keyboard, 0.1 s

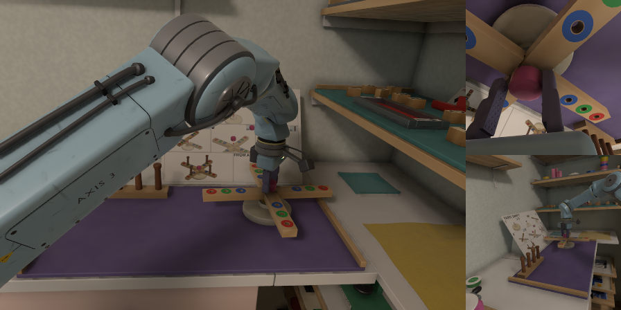R 98 330 627, 1 100 1, -47 1 -88, 42. Camera 418, 2 38 93, 100 -5 0

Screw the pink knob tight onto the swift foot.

> x14
